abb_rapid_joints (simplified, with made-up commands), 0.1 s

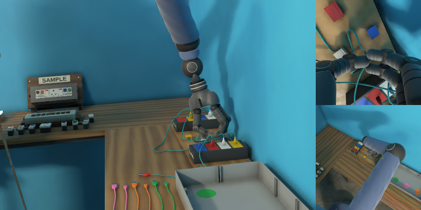R joints 93 11 -134 80 -55 -7 -156, 879 -121 44, 22 -21 -95, 70 -65 30, 0, tips 0 -10 160, 15 6 161, -15 5 161. Torso joints 865. Base. Camera 340 -1481 537, 23 94 -24, 97 -25 -6
MoveAbsJ [92.7,11.3,-133.8,80.2,-54.9,-7.0,-155.6], v10, fine, tool0;
g_MoveTo 0.0;
Set_thumb [0.0,-9.6,159.8];
Set_index [15.2,5.7,161.3];
Set_middle [-15.2,5.1,160.8];
Set_torso [864.8];
Set_base [0.0,0.0,0.0];

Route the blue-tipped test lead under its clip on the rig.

MoveAbsJ [92.6,11.5,-133.7,79.8,-54.7,-6.4,-156.1], v20, fine, tool0;
Set_thumb [0.0,-4.4,156.5];
Set_index [15.2,1.7,159.2];
Set_middle [-15.2,1.5,158.9];
